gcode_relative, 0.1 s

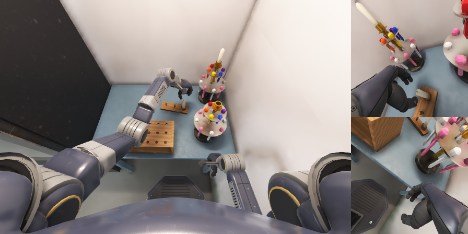R 213 -191 63, -42 1 -91, 91 0 -42, 41, tips 15 19 124, 24 75 126, 7 74 125, -10 40 66, -22 39 60. L 632 -58 164, 0 -1 -100, -61 79 0, 40, tips 16 -19 124, 24 -74 125, 6 -74 125, -10 -40 66, -22 -39 59. Base. Head 0 59. Camera 101 -1 786, 52 0 -86, 0 -100 0

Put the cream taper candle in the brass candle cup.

T1 G91 G1 X0.0 Y0.0 Z0.0 A0.0 B0.0 C0.0 S40.7
T2 G91 G1 X1.5 Y0.0 Z-8.0 A0.0 B-0.1 C1.1 S39.8
